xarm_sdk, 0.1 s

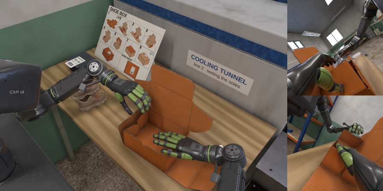R 457 -85 20, -27 43 -86, -16 86 48, 28, tips 52 105 74, 26 143 98, 4 153 102, -18 145 98, -40 122 86. L 451 96 154, 6 -63 -77, -9 77 -63, 72, tips 15 -6 125, 21 -91 125, 4 -95 125, -12 -95 122, -27 -97 106. Base. Camera 49 -343 770, 52 52 -67, 70 -71 0
right.set_servo_cartesian([457.1, -84.9, 20.3, 151.1, -9.5, -164.5])
right.set_gripper_position(249)
right.move_thumb(52.2, 104.8, 74.4)
right.move_index(26.3, 142.6, 98.4)
right.move_middle(4.1, 153.4, 102.0)
right.move_ring(-17.8, 144.6, 97.5)
right.move_little(-39.5, 121.9, 85.9)
left.set_servo_cartesian([450.7, 96.3, 154.3, -140.7, -0.4, -173.9])
left.set_gripper_position(640)
left.move_thumb(14.8, -5.8, 125.2)
left.move_index(21.1, -91.2, 125.3)
left.move_middle(4.0, -95.0, 125.1)
left.move_ring(-12.3, -95.4, 121.8)
left.move_little(-27.5, -97.1, 105.9)
base.move(0.0, 0.0, 0.0)

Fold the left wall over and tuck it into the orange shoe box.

right.set_servo_cartesian([455.0, -85.8, 10.5, 151.5, -10.3, -164.7])
right.set_gripper_position(259)
right.move_thumb(50.7, 103.7, 76.5)
right.move_index(26.5, 143.7, 96.2)
right.move_middle(4.2, 152.9, 101.7)
right.move_ring(-17.9, 144.5, 97.7)
right.move_little(-39.5, 121.6, 86.9)
left.set_servo_cartesian([446.2, 140.2, 159.7, -138.1, -0.3, -173.9])
left.set_gripper_position(591)
left.move_thumb(14.8, -4.7, 124.2)
left.move_index(21.1, -85.5, 125.3)
left.move_middle(4.0, -90.0, 125.1)
left.move_ring(-12.3, -85.4, 121.7)
left.move_little(-27.5, -90.1, 108.9)
base.move(0.1, 0.2, 0.0)
